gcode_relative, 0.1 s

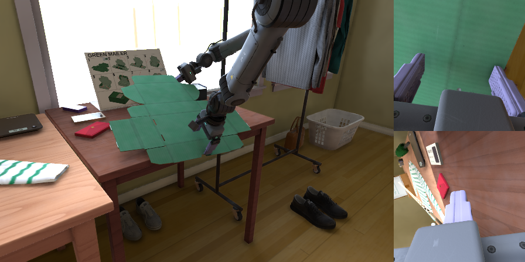R 516 -71 126, 46 71 -53, -24 -48 -85, 0. L 167 186 18, 49 -25 -83, -74 38 -55, 94. Base. Camera -309 948 429, 51 -77 -39, -83 -55 1

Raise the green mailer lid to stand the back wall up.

T1 G91 G1 X-1.1 Y1.1 Z-0.1 A0.0 B0.0 C0.0 S0.5
T2 G91 G1 X1.5 Y-0.3 Z0.8 A1.9 B3.5 C0.0 S93.8
